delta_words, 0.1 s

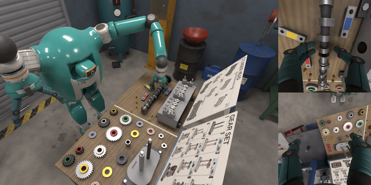R -336 424 348, 0 100 0, 69 0 73, 126, tips 0 -75 146, 12 74 147, -12 74 147. L 140 761 804, -1 100 0, 85 1 -53, 49, tips 0 33 145, 12 -33 147, -12 -33 146. Base. Camera 1629, 1 70 72, 100 -1 0

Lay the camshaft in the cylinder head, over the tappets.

R right 0 L down 6 tipaway 0 close 9t500495500i500505500m500505500 B500500500
